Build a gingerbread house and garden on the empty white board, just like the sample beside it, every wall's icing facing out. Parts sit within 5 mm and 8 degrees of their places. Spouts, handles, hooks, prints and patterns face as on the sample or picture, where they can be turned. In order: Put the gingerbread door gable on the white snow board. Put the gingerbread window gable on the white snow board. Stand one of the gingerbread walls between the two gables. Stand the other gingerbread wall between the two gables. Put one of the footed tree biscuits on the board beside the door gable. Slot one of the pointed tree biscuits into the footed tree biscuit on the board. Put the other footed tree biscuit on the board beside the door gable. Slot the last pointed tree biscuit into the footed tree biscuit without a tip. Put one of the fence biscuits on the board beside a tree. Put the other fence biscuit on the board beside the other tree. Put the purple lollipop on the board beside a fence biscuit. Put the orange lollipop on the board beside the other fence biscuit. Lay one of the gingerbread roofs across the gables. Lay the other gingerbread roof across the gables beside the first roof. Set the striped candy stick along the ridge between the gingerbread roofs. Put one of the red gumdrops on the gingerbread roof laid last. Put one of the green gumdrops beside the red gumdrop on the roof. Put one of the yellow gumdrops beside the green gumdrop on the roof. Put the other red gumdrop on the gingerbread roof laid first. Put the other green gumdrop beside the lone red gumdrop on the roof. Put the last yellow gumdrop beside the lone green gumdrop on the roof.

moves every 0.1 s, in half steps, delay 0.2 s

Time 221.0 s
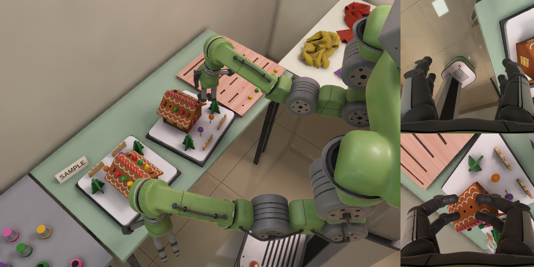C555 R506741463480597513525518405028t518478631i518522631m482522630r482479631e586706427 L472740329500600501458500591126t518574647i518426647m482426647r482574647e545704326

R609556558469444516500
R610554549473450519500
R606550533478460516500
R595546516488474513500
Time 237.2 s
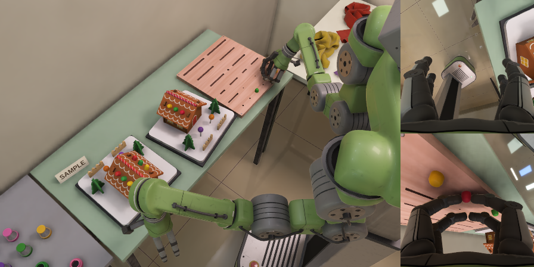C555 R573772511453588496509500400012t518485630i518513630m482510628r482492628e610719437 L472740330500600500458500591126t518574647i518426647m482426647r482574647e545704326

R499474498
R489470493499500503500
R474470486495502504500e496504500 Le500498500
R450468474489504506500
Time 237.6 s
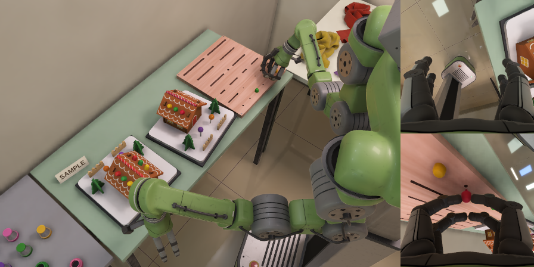C555 R573766511453588496509500400012t518485630i518513630m482509628r482492628e610717437 L472740330500600500458500591126t518574647i518426647m482426647r482574647e545704326

R427468465484508508500
R406466454479510512500
R395468447474512516500
R391464442466516519500
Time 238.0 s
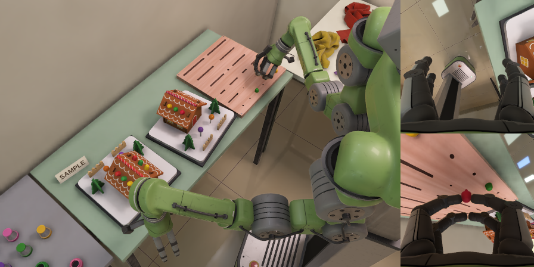C555 R561760505449586491505492400012t518485630i518513630m482509628r482492628e608717436 L472740330500600500458500591126t518574647i518426647m482426647r482574647e545703326

R391464440462518518500
R392466438462516518500
R393466435464514518500
R392464433469510514500
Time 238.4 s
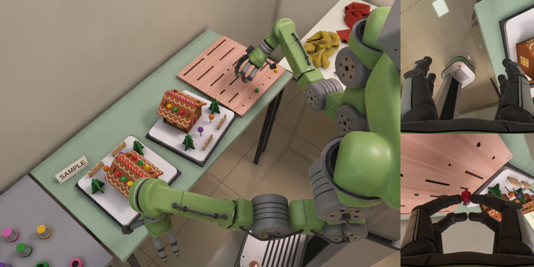C555 R538753493438576478496470405012t518485630i518513630m482509628r482492628e605714435 L472740330500600500458500591126t518574647i518426647m482426647r482574647e545703326

R394462432474508512500
R394462432478506510500
R397464434482506509500
R405470439486506507500
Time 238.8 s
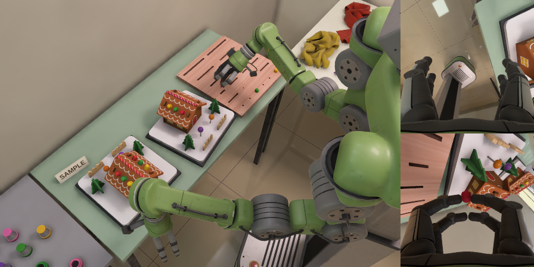C555 R516746479431565469493450414012t518485630i518513630m482509628r482492628e601713434 L472740330500600500458500591126t518574647i518426647m482426647r482574647e545703326

R420480446487504505500
R442488459491502505500
R462496471495502504500
R481502484497502503500
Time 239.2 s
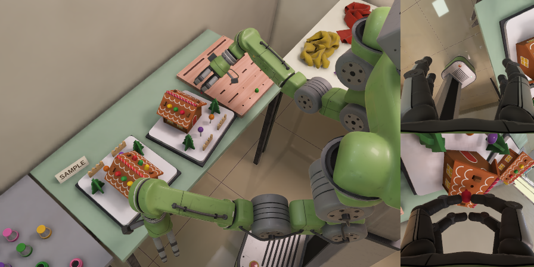C555 R497741467428559464492441420012t518485630i518513630m482509628r482492628e596713434 L472740329500600500458500591126t518574647i518426647m482426647r482574647e545703326

R493504492
R499504496
hold
hold
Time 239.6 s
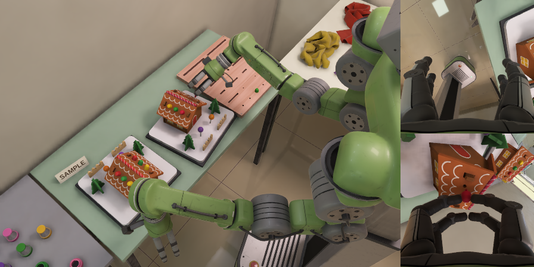C555 R493741464426557464492439421012t518485630i518513630m482509628r482492628e594713433 L472740329500600500458500591126t518574647i518426647m482426647r482574647e545703326

hold
hold
hold
R504498500
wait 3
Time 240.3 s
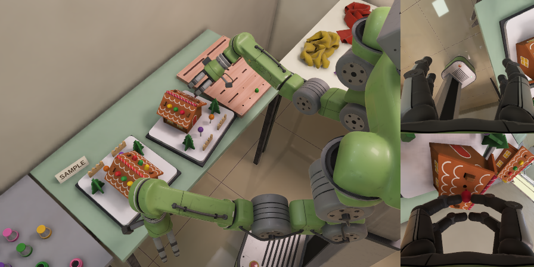C555 R493741464426557464492440421012t518485630i518513630m482509628r482492628e594713433 L472740329500600500458500591126t518574647i518426647m482426647r482574647e545703326

R499500503
R497502503501500497500
R496506500
R497510492
R497508492
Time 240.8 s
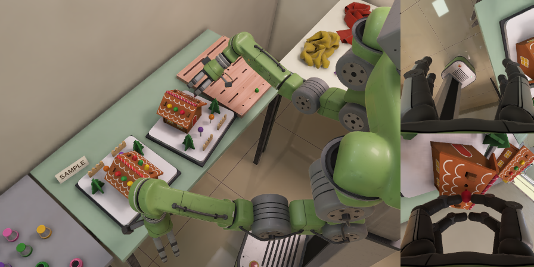C555 R493742465427558464492440420012t518485630i518513630m482509628r482492628e594713434 L472740329500600500458500591126t518574647i518426647m482426647r482574647e545703326

R498506494
hold
hold
hold
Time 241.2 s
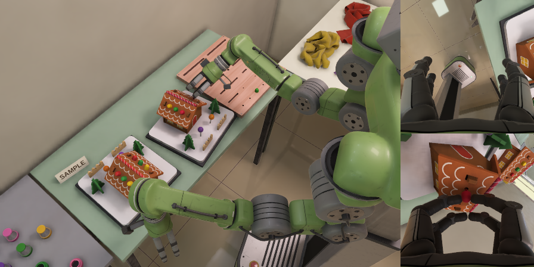C555 R492743463427558464491440420012t518485630i518513630m482509628r482492628e593714433 L472740329500600500458500591126t518574647i518426647m482426647r482574647e545703326

R499500498
R497502497
R497504497
R496504495
R497508492
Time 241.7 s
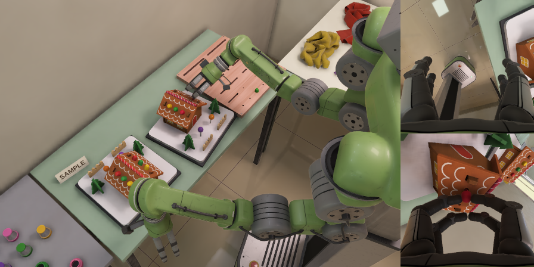C555 R491744463427558464491440420012t518485630i518513630m482509628r482492628e593714433 L472740329500600500458500591126t518574647i518426647m482426647r482574647e545703326

R497510491
hold
hold
hold
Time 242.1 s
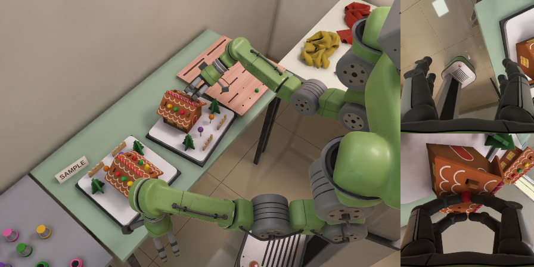C555 R490746462427558464491440420012t518485630i518513630m482509628r482492628e593715433 L472740329500600500458500591126t518574647i518426647m482426647r482574647e545703326

Rt500502499
Rt500501500i500499500
Rt500499500i500501500m500501500r500499500
Rt500498500m500502500r500498500
Rt500498500i500502500m500503500r500497500
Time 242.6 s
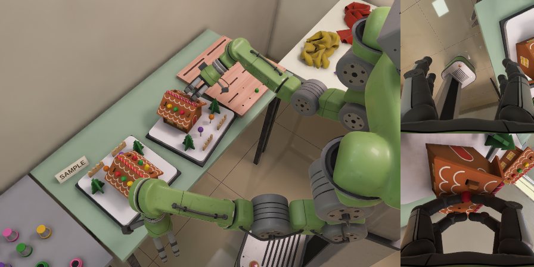C555 R490746462427558464491440420013t518485630i518513630m482509628r482492628e593715433 L472740329500600500458500591126t518574647i518426647m482426647r482574647e545703326

Rt500497500i500503500m500503500r500497500
Rt500495500i500506500m500507501r500492501
Ri500506500m500509501r500490501
Rm500508502r500490502
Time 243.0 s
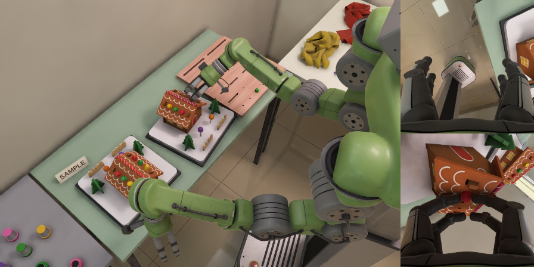C555 R490746462427558464491440420018t518482630i518516630m482512628r482490628e593715433 L472740329500600500458500591126t518574647i518426647m482426647r482574647e545703326

hold
Rm500503501
hold
hold
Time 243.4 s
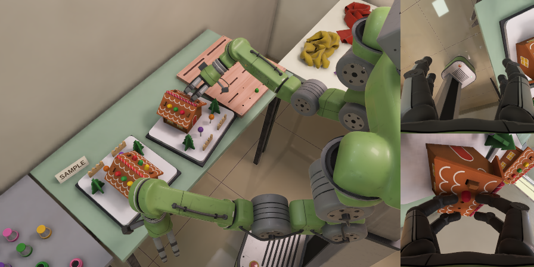C555 R490746462427558464491440420027t518478630i518521630m482521630r482479630e593715433 L472740329500600500458500591126t518574647i518426647m482426647r482574647e545703326

R505494502
R512488508500498500500
R526486518506494500500
R544490526515488499500
R572500533525476499500
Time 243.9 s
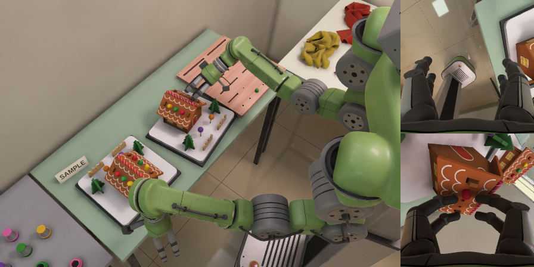C555 R491745463427558464492440420027t518478630i518521630m482521630r482479630e593714433 L472740329500600500458500591126t518574647i518426647m482426647r482574647e545703326

R595512538533466498500
R613526541541456496500
R623534544545450496500
R627536543544444497500
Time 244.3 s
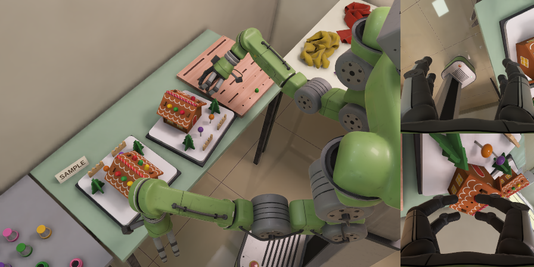C555 R507746470434566463507457410027t518478630i518521630m482521630r482479630e596714434 L472740329500600500458500591126t518574647i518426647m482426647r482574647e545703326

R628540542541442496500
R627540543538440494500
R626540541536440493500
R614538539530444495500
